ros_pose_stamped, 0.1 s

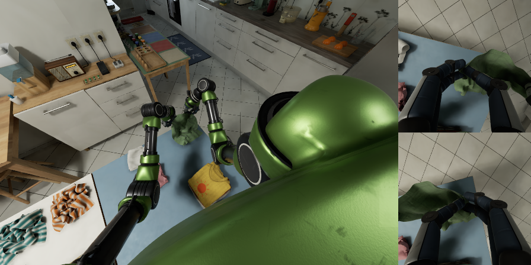R 586 -327 951, 22 -1 -98, -16 -99 -3, 0, tips 0 -6 143, 12 7 145, -12 6 145. L 594 -173 952, 22 -2 -97, 15 -99 5, 0, tips 0 6 143, 12 -7 145, -12 -7 145. Base. Camera 91 -42 1619, 43 -30 -85, -58 -82 0
right_pose: {position: {x: 0.5864, y: -0.3275, z: 0.9507}, orientation: {x: -0.990, y: 0.083, z: -0.111, w: 0.004}}
right_gripper: {position: 0.0000}
right_thumb: {thumb_x: 0.0000, thumb_y: -0.0064, thumb_z: 0.1428}
right_index: {index_x: 0.0115, index_y: 0.0069, index_z: 0.1450}
right_middle: {middle_x: -0.0115, middle_y: 0.0061, middle_z: 0.1448}
left_pose: {position: {x: 0.5940, y: -0.1731, z: 0.9518}, orientation: {x: 0.990, y: 0.080, z: 0.111, w: 0.017}}
left_gripper: {position: 0.0000}
left_thumb: {thumb_x: 0.0000, thumb_y: 0.0060, thumb_z: 0.1427}
left_index: {index_x: 0.0115, index_y: -0.0066, index_z: 0.1451}
left_middle: {middle_x: -0.0115, middle_y: -0.0066, middle_z: 0.1451}
base: {forward: 0.0000, left: 0.0000, turn_left: 0.000}

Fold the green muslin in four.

right_pose: {position: {x: 0.5845, y: -0.3198, z: 0.9809}, orientation: {x: -0.984, y: 0.096, z: -0.147, w: 0.007}}
right_gripper: {position: 0.0005}
right_thumb: {thumb_x: 0.0000, thumb_y: -0.0014, thumb_z: 0.1408}
right_index: {index_x: 0.0115, index_y: 0.0022, index_z: 0.1430}
right_middle: {middle_x: -0.0115, middle_y: 0.0013, middle_z: 0.1428}
left_pose: {position: {x: 0.5923, y: -0.1582, z: 0.9821}, orientation: {x: 0.986, y: 0.070, z: 0.148, w: 0.020}}
left_gripper: {position: 0.0005}
left_thumb: {thumb_x: 0.0000, thumb_y: 0.0011, thumb_z: 0.1406}
left_index: {index_x: 0.0115, index_y: -0.0030, index_z: 0.1429}
left_middle: {middle_x: -0.0115, middle_y: -0.0016, middle_z: 0.1430}
base: {forward: 0.0000, left: 0.0001, turn_left: 0.000}
